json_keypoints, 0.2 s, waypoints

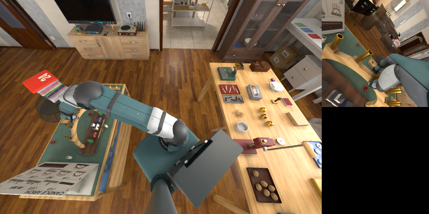R 633 413 988, 13 -12 -98, 66 75 0, 11, tips 15 33 124, 24 59 125, 7 59 125. Base. Camera -8 131 1711, 38 -31 -87, -63 -77 0
{"arm": {"points": [617.1, 426.7, 1106.3, 622.8, 401.1, 988.2, 643.4, 424.4, 988.3], "thumb": [14.7, 32.9, 123.7], "index": [23.5, 58.8, 125.2], "middle": [6.6, 59.1, 125.4]}, "base": [0.0, 0.0, 0.000]}

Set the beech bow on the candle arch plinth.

{"arm": {"points": [617.0, 427.1, 1105.1, 626.6, 405.4, 987.1, 639.8, 420.4, 987.1], "thumb": [15.2, 46.4, 119.1], "index": [23.0, 52.0, 123.4], "middle": [5.8, 52.5, 123.1]}, "base": [-0.3, 0.0, 0.000]}
